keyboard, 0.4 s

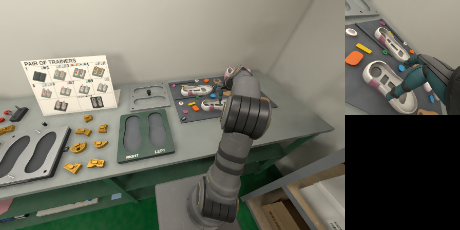R 256 474 571, -1 100 -1, -12 1 99, 81, tips 13 -8 104, 18 87 105, 3 87 105. Base. Head -12 48. Camera 1390, 0 74 67, 100 0 0

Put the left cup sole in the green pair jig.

> d10 f18 w1
